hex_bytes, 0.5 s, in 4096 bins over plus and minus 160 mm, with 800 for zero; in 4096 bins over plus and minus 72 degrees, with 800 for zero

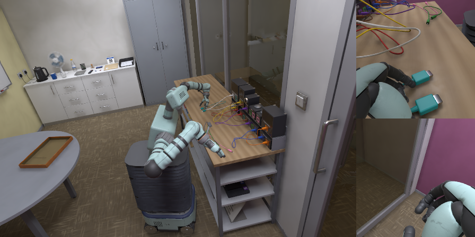R 129 770 930, 49 85 19, 37 0 -93, 13, tips 14 21 90, 14 57 91, 5 37 62. L 106 997 1926, -56 80 -22, -50 -11 86, 49, tips 13 3 104, 13 -81 105, 5 -37 62. Base. Camera 1013, -7 49 87, 99 13 0

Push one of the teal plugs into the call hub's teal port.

800800800800800800D6D80080080080080080080080080080B7F880A81580081082B8007A7798801865794800800800800800800
